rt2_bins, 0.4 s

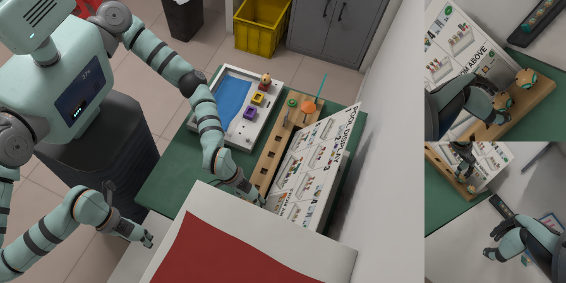R 424 -264 151, 0 0 -100, 100 0 0, 24, tips 12 21 104, 18 58 105, 4 58 105. L 631 -23 62, 0 0 -100, -100 -1 0, 49, tips 13 -9 105, 17 -70 105, 4 -70 105. Base. Camera 755 -372 1056, -27 43 -86, 90 44 -6

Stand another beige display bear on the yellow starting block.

0 128 128 128 128 128 128 176 128 128 128 128 128 128 128 128 128 128 128 122 128 128 128 104 128 127 128 128 129 128 128 129 128 128 128 128
